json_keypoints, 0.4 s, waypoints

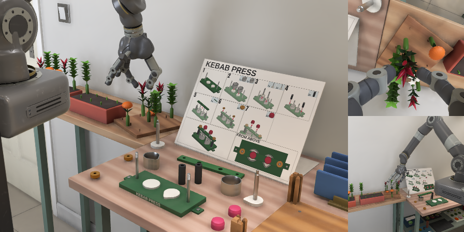R 663 32 189, 26 0 -97, -2 100 0, 30, tips 0 -28 176, 30 113 166, 0 26 178, -30 113 165. Camera -544 -671 583, 85 41 -34, 44 -90 1
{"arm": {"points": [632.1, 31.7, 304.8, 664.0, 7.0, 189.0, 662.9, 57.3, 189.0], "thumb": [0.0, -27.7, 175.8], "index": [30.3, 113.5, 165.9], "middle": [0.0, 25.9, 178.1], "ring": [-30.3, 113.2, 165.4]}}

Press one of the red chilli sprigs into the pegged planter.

{"arm": {"points": [666.1, 92.6, 354.9, 700.0, 79.3, 239.1, 694.8, 114.6, 239.0], "thumb": [0.0, -25.0, 175.3], "index": [30.3, 113.6, 165.7], "middle": [0.0, 21.4, 176.5], "ring": [-30.3, 112.8, 165.7]}}
